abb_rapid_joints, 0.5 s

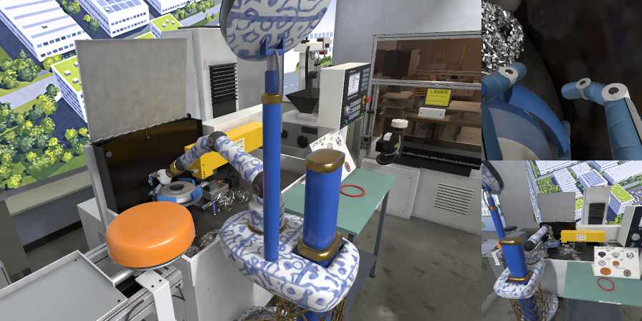R joints 16 68 16 63 -108 -16 136, 836 2 213, 74 32 -59, 61 -68 40, 73, tips 0 -55 145, 8 4 136, -58 39 146. Torso joints 560. Base. Camera -494 816 947, 59 -71 -38, -78 -63 -4
MoveAbsJ [16.0,67.6,16.5,63.4,-107.7,-16.4,135.9], vmax, fine, tool0;
g_MoveTo 72.8;
Set_thumb [0.0,-54.8,145.1];
Set_index [7.7,4.2,136.4];
Set_middle [-58.0,38.6,146.0];
Set_torso [559.5];
Set_base [0.0,0.0,0.0];

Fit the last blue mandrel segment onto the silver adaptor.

MoveAbsJ [23.0,70.7,32.6,64.5,-106.0,3.1,130.0], vmax, fine, tool0;
g_MoveTo 58.2;
Set_thumb [0.0,-27.8,142.0];
Set_index [7.7,4.3,137.4];
Set_middle [-27.7,-1.4,144.1];
Set_base [0.1,0.0,0.0];
